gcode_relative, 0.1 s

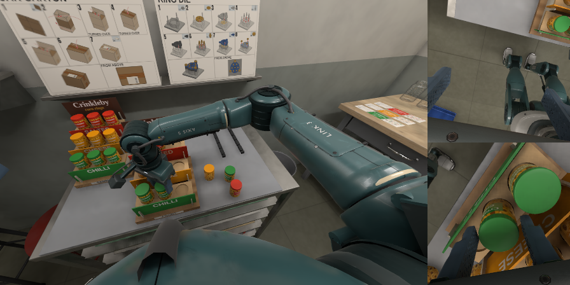R 389 77 133, 1 0 -100, 65 76 0, 51. L 296 294 393, 0 0 -100, 0 -100 0, 110. Base. Head -15 43. Camera 109 -22 550, 71 -19 -68, -26 -96 0

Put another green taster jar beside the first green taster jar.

T1 G91 G1 X0.0 Y0.0 Z0.0 A0.0 B0.0 C0.0 S55.7
